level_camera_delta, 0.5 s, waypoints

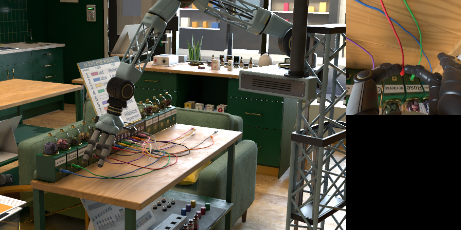R -266 621 1982, -26 96 -12, -20 -17 -97, 4, tips 0 -16 158, 30 95 176, 0 11 160, -30 99 175. Base. Camera 1569, 0 22 98, 100 -2 0

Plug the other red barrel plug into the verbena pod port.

R468527521495518501496t500516490i500500500m500475483r500497501 B500500500
